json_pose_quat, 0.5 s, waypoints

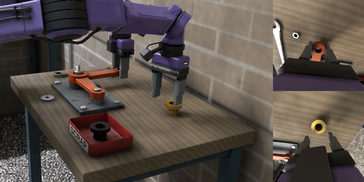R 627 -295 60, -2 0 -100, 40 -92 -1, 66. L 607 -13 43, 0 1 -100, 7 -100 -1, 42. Base. Camera 103 -1148 450, 42 84 -35, 90 -43 5
{"right": {"position": [0.627, -0.295, 0.060], "rotation": [0.003, -0.979, -0.204, 0.007], "gripper": 0.066}, "left": {"position": [0.607, -0.013, 0.043], "rotation": [0.004, -0.999, -0.034, 0.001], "gripper": 0.042}, "base": [0.000, 0.000, 0.000]}

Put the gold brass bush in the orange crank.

{"right": {"position": [0.651, -0.287, 0.059], "rotation": [0.001, -0.978, -0.206, -0.001]}, "left": {"position": [0.606, -0.013, 0.045], "rotation": [0.001, -0.999, -0.035, 0.001], "gripper": 0.031}}
